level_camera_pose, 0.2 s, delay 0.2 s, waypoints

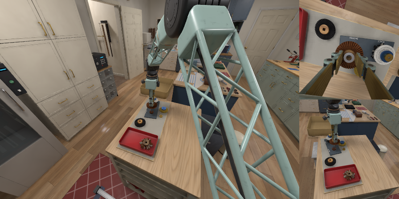R 20 556 721, 1 100 -2, 21 2 98, 42. Camera 719, 0 59 81, 100 0 0
R505639430501600498521502598042

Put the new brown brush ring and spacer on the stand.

R505639434500600500520500598034
